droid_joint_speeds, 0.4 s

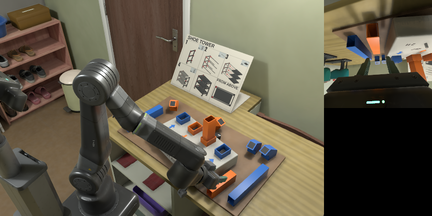R joints 74 22 101 65 42 82, 296 -414 102, 72 -28 -64, 36 93 0, 47. Torso joints 393. Base. Camera -361 -626 956, 65 44 -62, 53 -85 -5

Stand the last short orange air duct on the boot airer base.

[0.01, 0.13, -0.01, 0.10, -0.03, -0.17, 0.58, 0.000, 0.000, 0.000, 0.000]
